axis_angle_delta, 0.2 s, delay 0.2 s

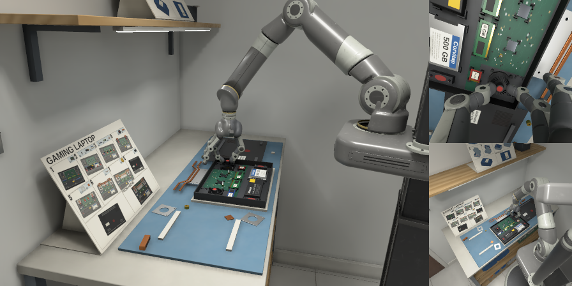R 614 -83 67, 0 0 -100, 87 49 0, 20, tips 0 -21 176, 30 95 176, 0 22 178, -30 95 176. Base. Camera 40 1160 593, 43 -84 -32, -89 -46 2

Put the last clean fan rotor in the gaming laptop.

position: -0.3 0.0 -0.8; gripper: 0.5; thumb: 0.0 1.4 -0.6; index: 0.0 0.0 0.0; middle: 0.0 -2.3 -0.9; ring: 0.0 0.0 0.0
base: 0.0 0.0 0.0
